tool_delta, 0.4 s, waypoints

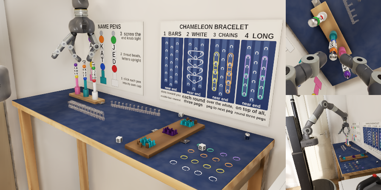R -267 140 1172, 0 100 0, -96 0 -27, 21, tips 0 -23 176, 30 124 157, 0 21 178, -30 125 157. Base. Camera 336, 0 26 97, 100 0 0

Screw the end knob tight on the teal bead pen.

R499500511500500499499t500500500i500500500m500500500r500500500 B500500499
